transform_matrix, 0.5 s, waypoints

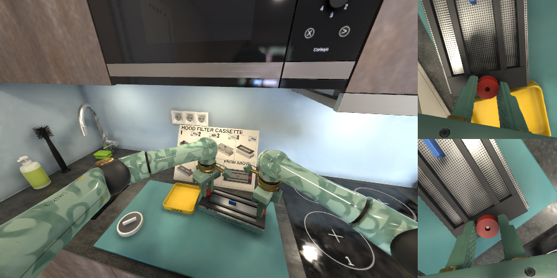R 518 -85 79, 0 -2 -100, 88 -47 1, 29. L 553 132 79, 0 0 -100, -85 52 0, 27. Base. Camera 141 22 538, 87 22 -45, 24 -97 0
right matrix: 0.469 0.883 0.001 0.518 0.883 -0.469 -0.020 -0.085 -0.017 0.010 -1.000 0.079; gripper: 0.029
left matrix: -0.519 -0.855 -0.002 0.553 -0.855 0.519 0.002 0.132 0.000 0.003 -1.000 0.079; gripper: 0.027
base: 0.000 0.000 0.000

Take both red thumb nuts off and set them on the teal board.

right matrix: 0.568 0.823 0.006 0.517 0.823 -0.568 -0.019 -0.083 -0.012 0.016 -1.000 0.081; gripper: 0.038
left matrix: -0.621 -0.783 -0.001 0.552 -0.783 0.621 -0.014 0.129 0.011 -0.008 -1.000 0.078; gripper: 0.038
